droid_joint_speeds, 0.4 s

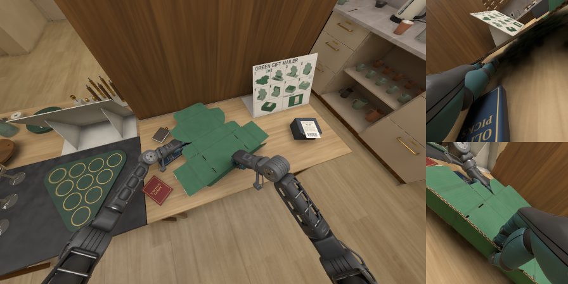R joints 6 29 -23 117 41 -64 -13, 474 -111 852, 10 11 -99, 69 71 15, 0, tips 15 38 124, 21 53 125, 4 51 124, -12 47 121. L joints 19 28 -28 73 82 -32 -58, 614 178 743, 30 -28 -91, -66 63 -41, 29, tips 55 -104 74, 27 -143 97, 4 -153 102, -18 -145 97. Torso joints 356. Base. Head 0 60. Camera 227 0 1504, 50 0 -87, 0 -100 0

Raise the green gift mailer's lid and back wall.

[-0.08, 0.01, -0.01, -0.07, 0.00, 0.15, -0.07, 1.00, -0.004, -0.002, 0.000, 0.000, 0.000, 0.000, 0.000, 0.000, 0.000, 0.000, 0.000, 0.000, 0.00, 0.00, 0.00, 0.00, 0.00, 0.00, 0.00, 0.70, 0.000, 0.000, 0.000, 0.000, 0.000, 0.000, 0.000, 0.000, 0.000, 0.000, 0.000, 0.000, 0.000, 0.000, 0.000, 0.000, 0.00, 0.00]
